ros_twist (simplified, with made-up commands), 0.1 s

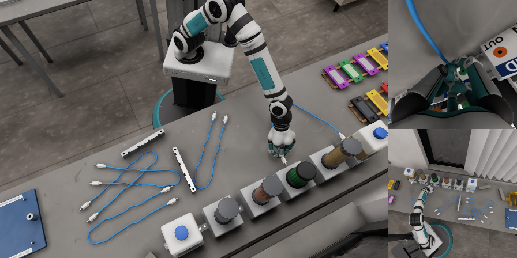R 479 495 49, 40 30 -87, 69 52 50, 18, tips 0 22 110, 9 -1 144, -15 -16 85, 3 -5 128, -10 -2 144. Base. Camera 930 208 1097, -42 -9 -90, -21 98 0

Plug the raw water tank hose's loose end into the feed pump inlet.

twist: {linear: {x: 0.001, y: 0.018, z: 0.017}, angular: {x: 0.06, y: -0.05, z: 0.19}}
gripper: {position: 0.030}
thumb: {thumb_x: 0.000, thumb_y: 0.000, thumb_z: 0.000}
index: {index_x: 0.000, index_y: 0.000, index_z: 0.000}
middle: {middle_x: 0.000, middle_y: 0.000, middle_z: 0.000}
ring: {ring_x: 0.000, ring_y: 0.000, ring_z: 0.000}
little: {little_x: 0.000, little_y: 0.000, little_z: 0.000}
cmd_vel: {linear: {x: 0.000, y: 0.000}, angular: {z: 0.00}}
